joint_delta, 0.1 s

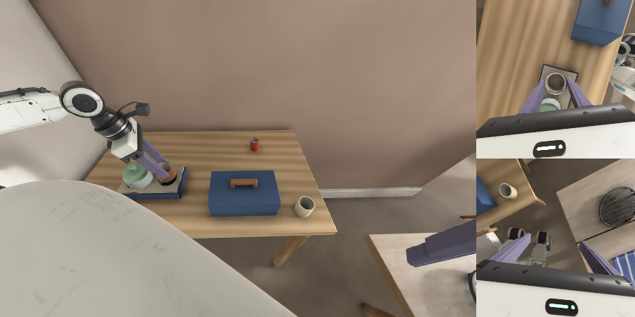R joints 111 60 -87 127 -68 100 -110, 330 -229 217, 0 0 -100, 0 -100 0, 128. L joints 81 114 -85 130 97 -70 -20, 296 429 97, 23 -16 -96, -56 -83 0, 56. Torso joints 266. Base. Head 31 46. Camera 138 42 495, 59 36 -72, 52 -85 0

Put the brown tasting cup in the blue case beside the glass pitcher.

R500500500500500500500500 L506507483503492505495494 B500500500
